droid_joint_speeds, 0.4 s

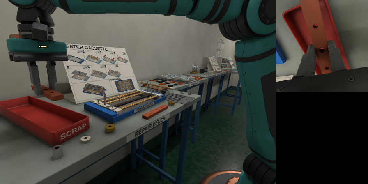R joints -74 19 75 0 87 46, 284 753 124, 0 -1 -100, -46 89 -1, 23. Camera -136 673 217, 89 -39 -25, -40 -92 3

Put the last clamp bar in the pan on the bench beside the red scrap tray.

[-0.13, 0.25, -0.13, 0.00, -0.12, 0.13, 1.00]
